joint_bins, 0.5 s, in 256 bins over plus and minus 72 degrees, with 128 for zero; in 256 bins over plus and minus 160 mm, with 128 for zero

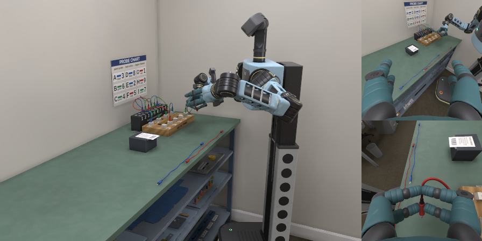R joints -12 46 14 130 90 -85 49, 370 -202 179, 17 70 -70, 94 -32 -9, 0, tips 19 -5 107, 19 6 108, -19 10 107, -19 -10 108. L joints 139 106 -111 82 -37 103 -160, 362 461 392, 31 -86 -41, -94 -34 0, 112, tips 19 66 131, 19 -66 131, -19 -66 131, -19 66 131. Torso joints 773. Base. Camera 442 1759 685, 1 -96 -28, -100 -1 0

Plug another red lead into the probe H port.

145 103 100 123 141 140 113 0 128 128 128 128 128 128 128 128 128 128 128 128 128 128 128 128 128 128 128 255 128 128 128 128 128 128 128 128 128 128 128 128 128 128 128 128
